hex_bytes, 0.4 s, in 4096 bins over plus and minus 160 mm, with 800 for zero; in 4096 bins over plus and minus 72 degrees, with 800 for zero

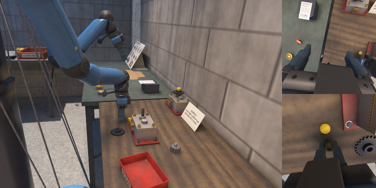R -85 492 924, 0 100 -1, 22 -1 -97, 23. L -97 200 1138, 38 89 25, 25 16 -95, 94. Base. Camera 517, 2 36 93, 100 -4 0

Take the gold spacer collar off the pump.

7FE8018837F87FC7FF9BB800800800800800800000800800800
